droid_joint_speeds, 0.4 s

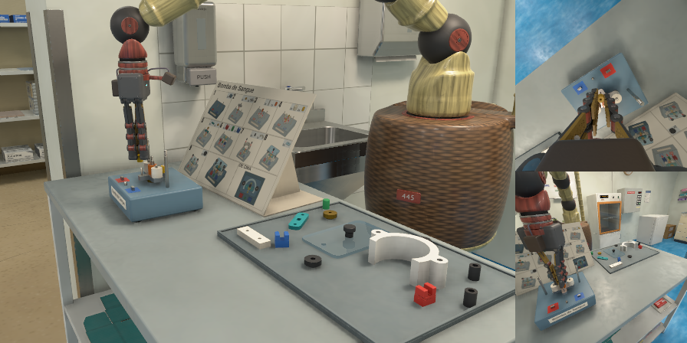R joints 39 49 16 53 0 61 13, 638 -488 138, 0 0 -100, -79 -61 0, 10. Torso joints 310. Camera 1337 393 401, -76 -58 -28, -61 79 0

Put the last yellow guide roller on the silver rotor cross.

[-0.01, -0.02, 0.01, 0.02, 0.00, -0.01, 0.01, 1.00, 0.000]
